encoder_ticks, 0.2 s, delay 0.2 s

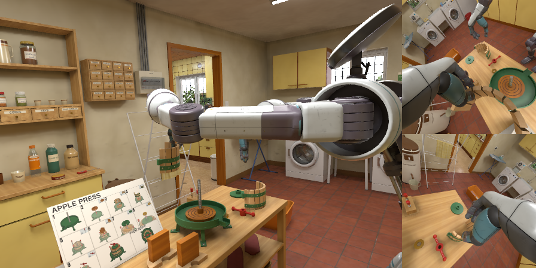R joints 111 30 -94 115 -117 109 -50, 644 -45 303, -2 5 -100, 67 -74 -5, 39, tips 21 29 153, 34 88 155, 9 88 154. L joints 109 39 -76 64 108 -91 -64, 831 273 404, 1 18 -98, 1 98 18, 4, tips 23 -44 153, 34 -68 155, 9 -68 154. Torso joints 502. Camera -216 1003 628, 75 -65 -14, -66 -75 -5
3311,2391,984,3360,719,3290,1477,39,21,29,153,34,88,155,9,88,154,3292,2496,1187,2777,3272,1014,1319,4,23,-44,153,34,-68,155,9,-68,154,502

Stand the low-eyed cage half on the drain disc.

3423,2355,852,3297,949,3282,1798,31,22,35,152,34,84,155,9,83,154,3295,2591,1164,2930,3192,1154,1700,0,27,-77,138,30,-51,148,8,-55,147,502
